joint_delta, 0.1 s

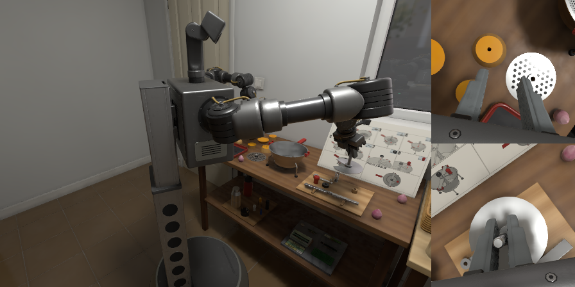R joints 104 30 -111 95 -60 -16 -30, 669 -223 184, 51 3 -86, 5 -100 0, 11. L joints 99 56 -98 124 -67 -6 -63, 498 281 174, 29 -25 -93, -64 -76 0, 34. Torso joints 711. Base. Camera -154 -835 623, 28 87 -41, 95 -32 -2

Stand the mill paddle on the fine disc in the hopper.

R518496525551528542391489 B500500500
